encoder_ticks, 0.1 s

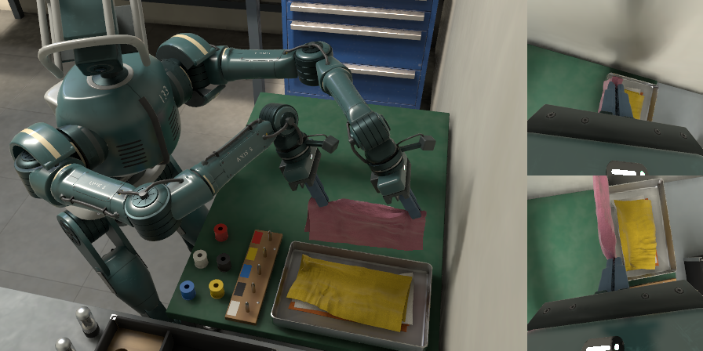R joints 97 -3 -82 78 69 -90 52, 513 114 187, 46 8 -89, 43 -89 14, 2. L joints 101 25 -92 64 -107 76 -112, 687 194 191, 52 11 -85, 42 -90 14, 3. Torso joints 327. Base. Camera 967 -572 1076, -47 53 -70, 78 62 -6
3155,2013,1113,2932,2838,1028,2643,2,3192,2333,996,2771,828,2912,773,3,327,0,0,2048

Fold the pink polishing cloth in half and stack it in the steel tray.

3155,2013,1113,2932,2837,1028,2644,0,3192,2333,996,2771,828,2911,773,0,327,0,0,2048
